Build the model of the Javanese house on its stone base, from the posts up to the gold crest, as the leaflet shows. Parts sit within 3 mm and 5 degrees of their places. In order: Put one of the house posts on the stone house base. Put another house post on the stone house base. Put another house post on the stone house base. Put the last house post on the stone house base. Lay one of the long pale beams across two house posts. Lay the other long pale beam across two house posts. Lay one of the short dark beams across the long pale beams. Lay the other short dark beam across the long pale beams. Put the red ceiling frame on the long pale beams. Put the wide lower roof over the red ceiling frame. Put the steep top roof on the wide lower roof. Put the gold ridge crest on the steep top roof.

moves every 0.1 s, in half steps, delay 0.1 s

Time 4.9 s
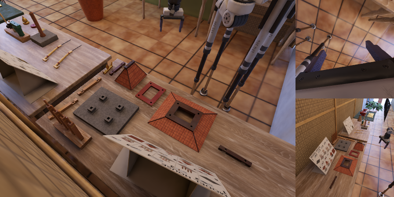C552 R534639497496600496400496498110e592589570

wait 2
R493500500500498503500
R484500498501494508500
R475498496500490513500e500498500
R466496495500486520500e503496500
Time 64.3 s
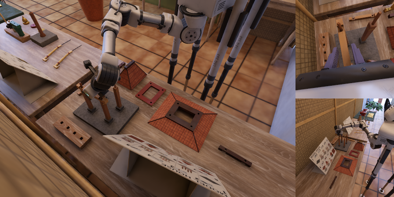C552 R435641372449579534555500583036e467587442

R510484494
R520466487
R525450484
R523440485
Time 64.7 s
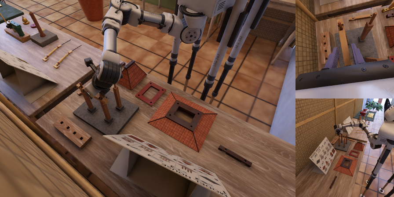C552 R437638370449579534555500584036e468585441

R519440489
R510456494
R503472498
R499486498
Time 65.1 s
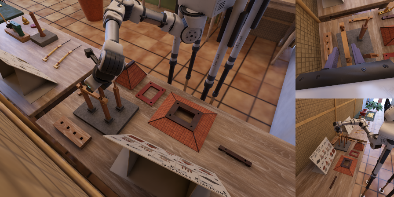C552 R441625368449579533555500584036e470579438

hold
hold
hold
B495501500
B484504500
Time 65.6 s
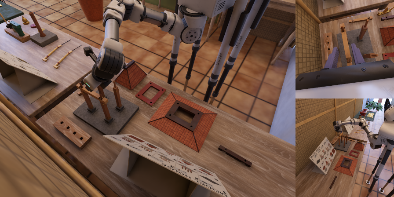C552 R441624368449579533555500584036e471578438

B469509501
B458512501
B454512501
B459511501
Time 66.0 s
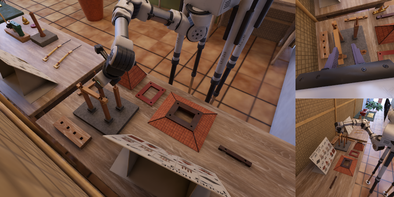C552 R452624373449579534555500584036e481578443

B472508501
B488503500
hold
hold
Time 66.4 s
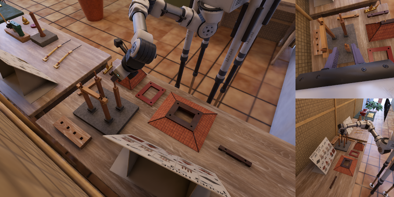C552 R465623379448579533555501584036e493578450

hold
hold
hold
hold
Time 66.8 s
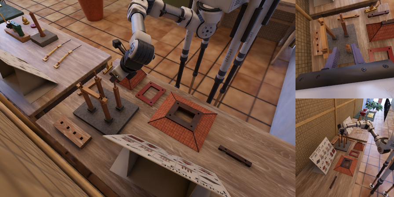C552 R464624379448579533555500584036e493578449

R497500506500496500500
R494500517500490500500
R485500531500482500500
R480500543500472500500
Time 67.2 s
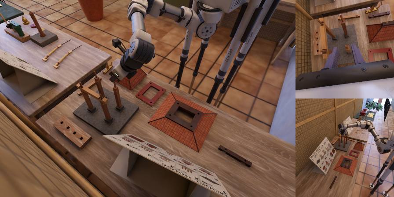C552 R463624381447579532552500586036e492578452

R476500552499466498500
R475502557499464498500
R471506559500464500500
R470510558500464500500
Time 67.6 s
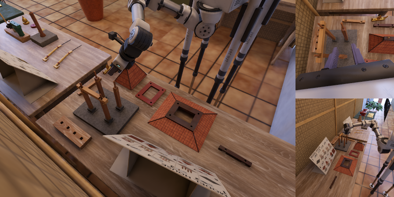C552 R458624391442579518530500595036e492577471

R469514556500464500500
R468518554500462500500
R466522553499462498500
R463528553499464498500
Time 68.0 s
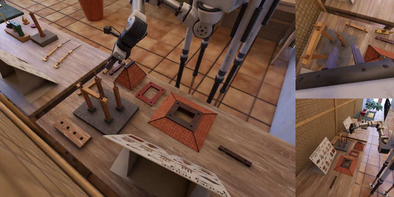C552 R451627404438579501502500600036e495580493

R462536551500464500500
R458544548500462500500
R454552549500462500500
R450560546500464500500
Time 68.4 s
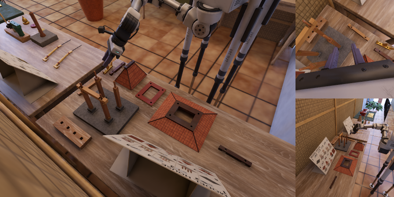C552 R443635415441579484474500597036e501590512

R448568543500464500500
R446576539500464500500
R445578537500466500500
R445580537500466500500
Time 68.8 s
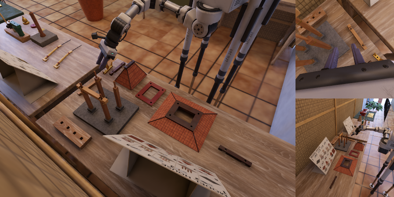C552 R431649425448579469449499586036e505604522

R445580537500466500500
R446580535500468500500
R450578521500472500500
R456572508500478500500
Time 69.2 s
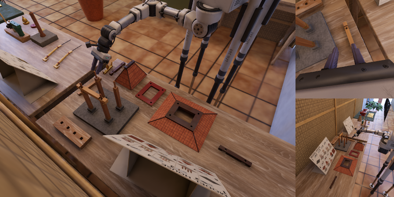C552 R419667433457580457429500571036e506617524

R470552499501488502500
R483532494501496502500
R493514495
R499504498
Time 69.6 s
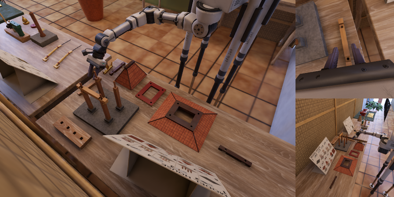C552 R412679434462580453422500563036e503625519

hold
hold
R498506497
R493514492
